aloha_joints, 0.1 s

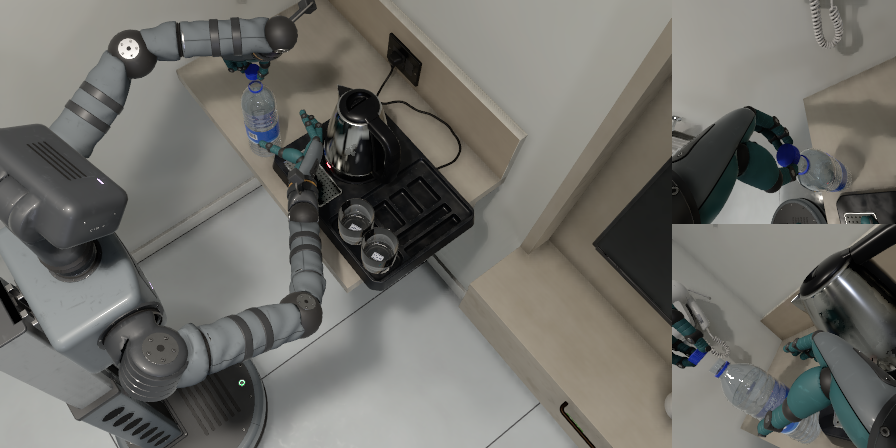R joints 62 11 -95 64 -103 -16 -103, 533 176 978, -6 99 -12, 100 6 1, 96, tips 15 -12 123, 21 102 125, 4 106 125, -13 107 122, -28 105 102. L joints 111 23 -117 56 89 -111 130, 528 273 1089, 0 0 -100, 28 -96 0, 25, tips 15 -27 124, 24 -66 125, 6 -67 125, -10 -42 56, -22 -42 51. Torso joints 776. Camera 148 -522 2193, 25 34 -91, 80 -60 0
[1.929, 0.395, -2.041, 0.986, 1.545, -1.935, 2.274, 0.26, 0.015, -0.027, 0.124, 0.024, -0.066, 0.125, 0.006, -0.067, 0.125, -0.010, -0.042, 0.056, -0.022, -0.042, 0.051, 1.077, 0.191, -1.664, 1.116, -1.800, -0.279, -1.795, 1.00, 0.015, -0.012, 0.123, 0.021, 0.102, 0.125, 0.004, 0.106, 0.125, -0.013, 0.107, 0.122, -0.028, 0.105, 0.102, 0.776]

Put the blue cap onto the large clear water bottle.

[1.929, 0.395, -2.039, 0.995, 1.547, -1.937, 2.283, 0.11, 0.016, -0.042, 0.120, 0.023, -0.059, 0.123, 0.006, -0.059, 0.122, -0.011, -0.042, 0.056, -0.021, -0.041, 0.051, 1.072, 0.204, -1.654, 1.134, -1.794, -0.273, -1.811, 1.00, 0.015, -0.013, 0.123, 0.021, 0.105, 0.125, 0.004, 0.106, 0.125, -0.013, 0.106, 0.122, -0.028, 0.105, 0.102, 0.776]
